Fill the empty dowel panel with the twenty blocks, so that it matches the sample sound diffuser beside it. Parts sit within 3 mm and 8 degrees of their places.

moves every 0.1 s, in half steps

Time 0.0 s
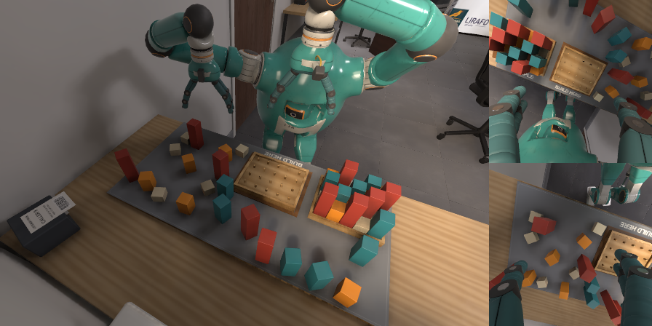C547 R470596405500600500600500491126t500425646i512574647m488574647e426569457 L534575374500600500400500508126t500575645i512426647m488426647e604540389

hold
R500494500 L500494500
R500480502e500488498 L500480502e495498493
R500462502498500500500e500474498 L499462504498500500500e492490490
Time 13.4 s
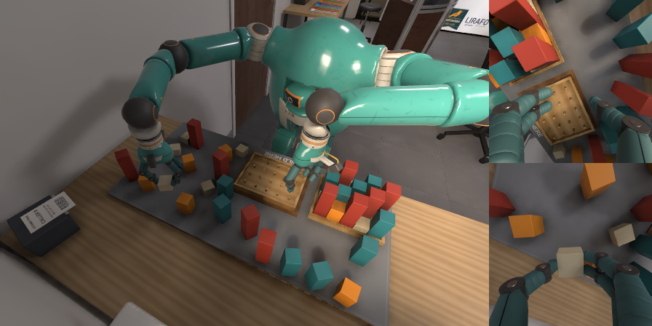C547 R443627355500600500599500511033t500475645i512524646m488524646e444570430 L538616346500600500421500439055t500536646i512465647m488465647e613549341

R590460490502470498500
R594468494500468498500
R597476499500466500500
R597480505500466500500
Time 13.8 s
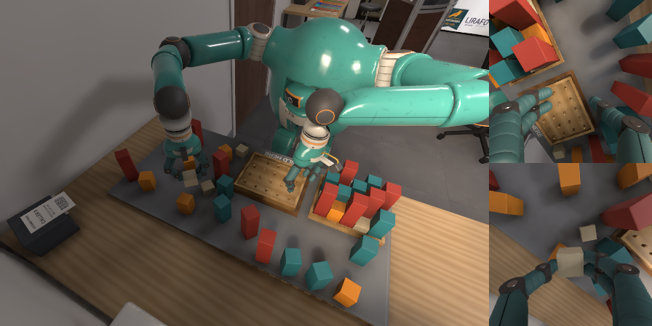C547 R464620354499600500594501535033t500475645i512524646m488524646e446566426 L538616346500600500421500439055t500536646i512465647m488465647e613549341

R597486514500466498500e511488488
R595492523500464498500e508490492
R590496530500464500500e508494492
R588500538500466498500
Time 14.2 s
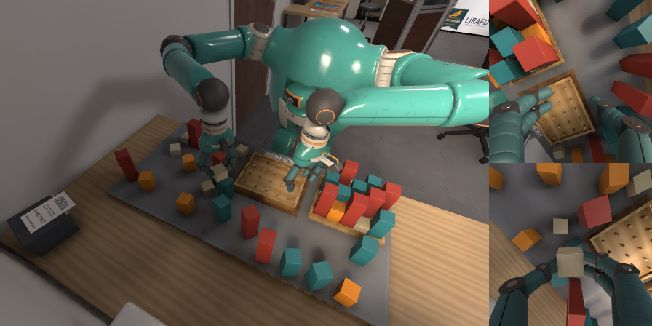C547 R484618358499600500581501558033t500475645i512524646m488524646e449564424 L538616346500600500421500439055t500536646i512465647m488465647e613549342

R586504546500466498500
R584510554502466498500
R579514559502466498500
R574520562500468498500
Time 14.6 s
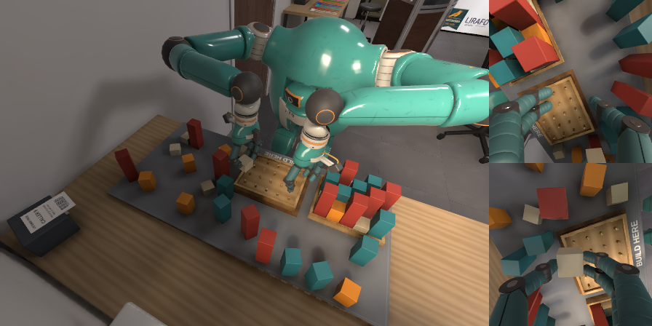C547 R502620369500600500564500577033t500475645i512524646m488524646e450565422 L538616346500600500421500439055t500536646i512465647m488465647e613549342

R570526563500470500500
R563536559500472500500
R554546553500474498500
R535546535502484498500
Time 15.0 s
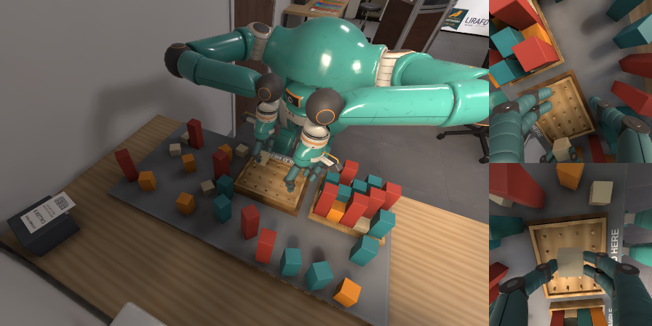C547 R516627382500600500546500589033t500475645i512524646m488524646e451570420 L538616346500600500421500439055t500536646i512465647m488465647e613549342

R517540516502492500500
R505530505e500510498
R502520502
R500512500
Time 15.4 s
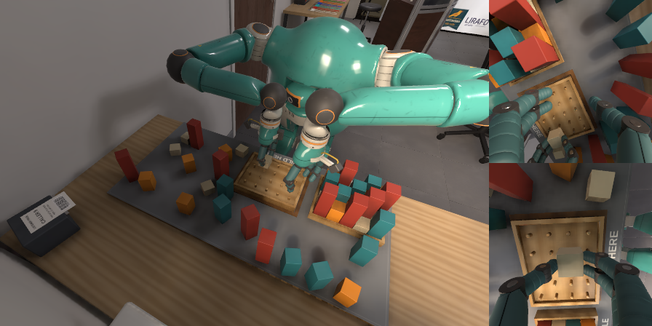C547 R518634384499600500543500590033t500475645i512524646m488524646e452573419 L538616346500600500421500439055t500536646i512465647m488465647e613549342

R500508500
hold
hold
hold
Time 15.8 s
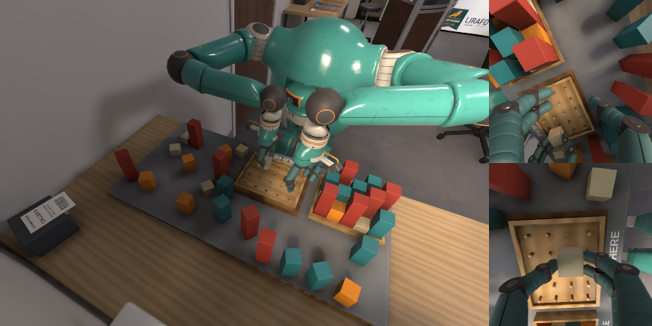C547 R518635384500600500543500590033t500475645i512524646m488524646e452573419 L538616346500600500421500439055t500536646i512465647m488465647e613549342

R500512498
R499524496
R499526496
R500520498
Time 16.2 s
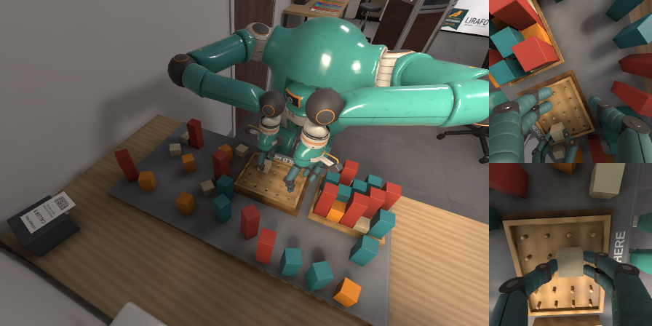C547 R518640384500600500543500590033t500475645i512524646m488524646e453576419 L538616346500600500421500439055t500536646i512465647m488465647e613549342

R500516500
R500516500
R500514500
R500510500
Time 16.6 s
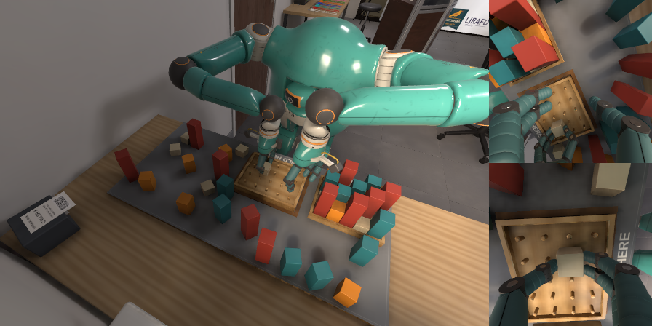C547 R518643384499600500543500590033t500475645i512524646m488524646e453578419 L538616346500600500421500439055t500536646i512465647m488465647e613549342

R500506500
hold
hold
R500500500
hold
hold
hold
R500500500
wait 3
R500502500t500512497i500490498m500491498
R500504500t500503499i500497499m500497499
Rt500499500i500501500m500501500
R500500500t500498500i500502500m500502500
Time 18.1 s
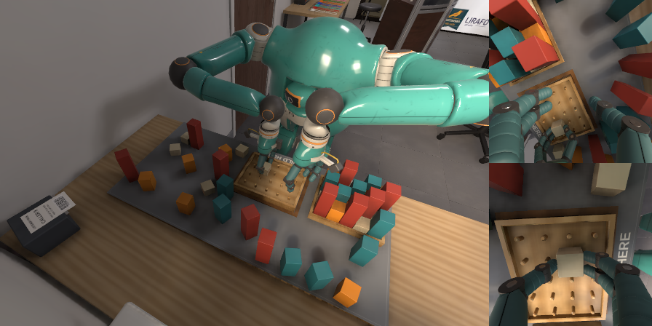C547 R518643384499600500543500590035t500473645i512525646m488525646e453578419 L538616346500600500421500439055t500536646i512465647m488465647e613549342

R500486500t500497500i500503500m500503500
R498466502t500496500i500505500m500505500
R482444506500496500500t500492500i500508500m500508500
R462428512500492500500t500493500i500507500m500507500 L498500502
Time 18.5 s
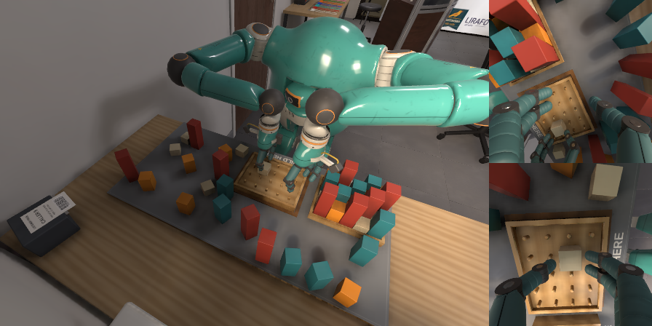C547 R517636384499600500542500591045t500468645i512531647m488531646e451574420 L538616346500600500421500439055t500536646i512465647m488465647e613549342

R443428518500488500500 L489498512
R425436522500486500500 L476494525
R417444524500484500500 L455490543
R412450527500482500500 L437488560
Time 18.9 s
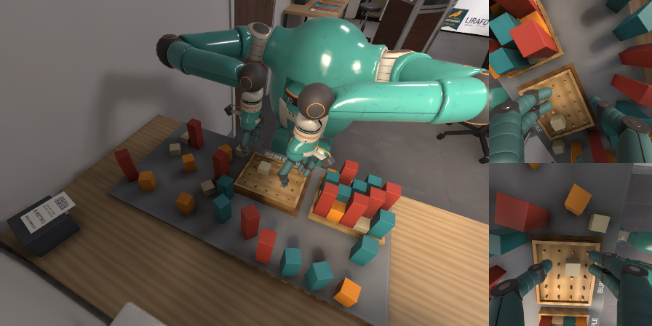C547 R502621389500600500532500595054t500464645i512535646m488535646e442566434 L533615352500600500421500439055t500536646i512465647m488465647e607549342

R409456529500480500500 L429490568
R406460528500480500500 L427490572
R406468528500480500500e474474588 L428492574e415488530
R405474530500480502500 L426494574
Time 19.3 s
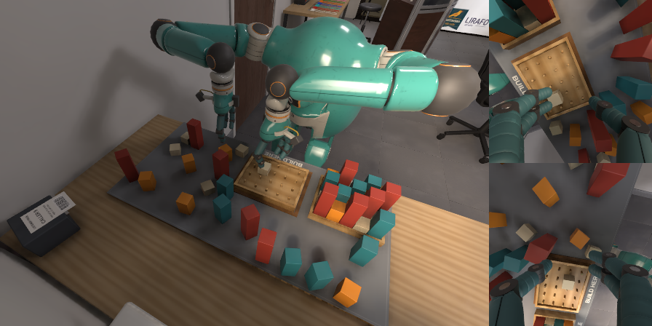C547 R482613395500600500518500598054t500464645i512535646m488535646e434560453 L517613367500600500421500439055t500536646i512465647m488465647e589547346

R403478530500480502500 L427498572
R401486529502480500500 L426502574
R401494529502480500500 L426506574
R401502529500480500500 L427512572
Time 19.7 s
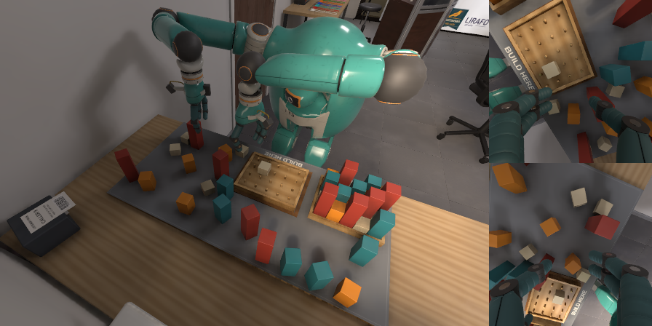C547 R460609402500600500503500600054t500464645i512535646m488535646e431558471 L501614383500600500421500439055t500536646i512465647m488465647e570547356

R401514529500480502500 L429522570
R408530528500480502500 L434532567
R418552527500482500500 L442548559
R432570522500486500500 L453558545
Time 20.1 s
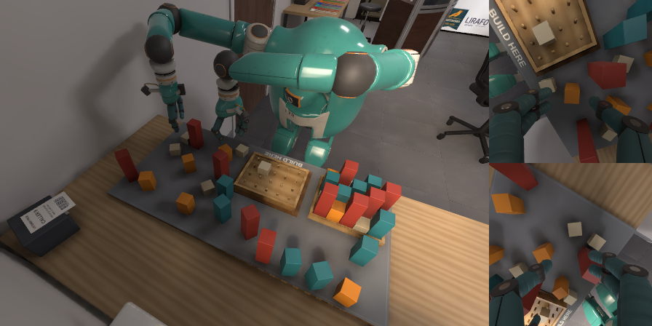C547 R440616408501600500489500599054t500464645i512535646m488535646e432558482 L487621398500600500421501439055t500536646i512465647m488465647e555552368

R454584514500490502500 L472558526
R474588508500494502500 L490546510
R491576504e497516495 L498532502
R498554500e498510491 L500522500
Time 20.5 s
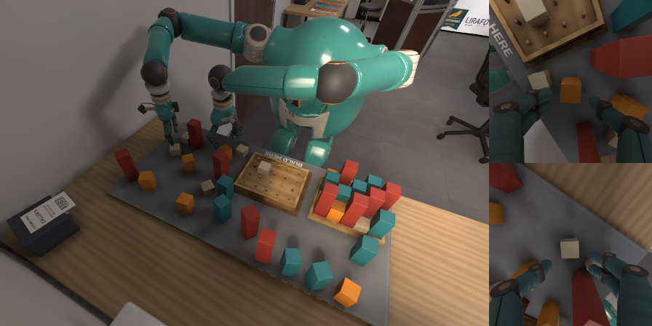C547 R433634410500600501484499599054t500464645i512535646m488535646e431562484 L483631402500600500421500439055t500536646i512465647m488465647e550559371

R500534498 L500512500
R502522500 L500508500
R502512500 L500502500
R500508500
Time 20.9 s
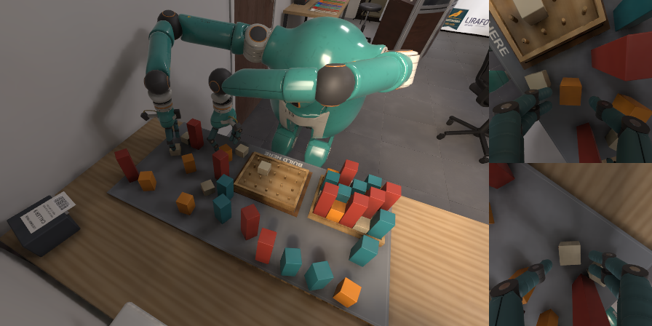C547 R433639410500600500484500599054t500464645i512535646m488535646e431563483 L483633402500600500421500439055t500536646i512465647m488465647e550560371

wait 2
R500500500
hold
L500504500t500495500i500504500m500504500
L498522502i500505500m500505500
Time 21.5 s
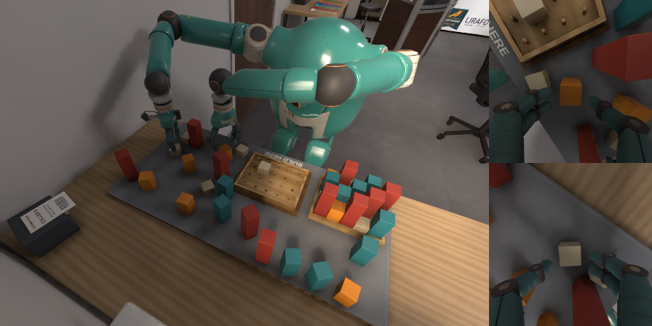C547 R433640410500600500484500599054t500464645i512535646m488535646e431564483 L483633402500600500421500439053t500536646i512465647m488465647e550560371

L497540503498498500500t500494500i500505500m500505500
L498538502t500494500i500505500m500505500
L500524502500500500500t500494500i500505500m500505500
L500512500t500494500i500505500m500505500
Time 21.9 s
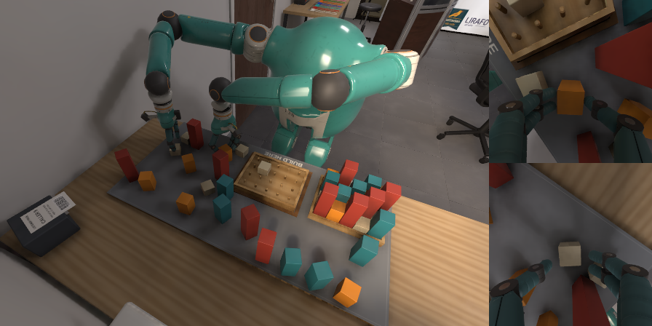C547 R433640410500600500484500599054t500464645i512535646m488535646e431564483 L482640402500600500421500438039t500528646i512472647m488472647e549564372

Lt500494500i500505500m500505500
Lt500499500i500505500m500505500
Lt500494498i500503499m500503499
Lt500487496i500508498m500507498
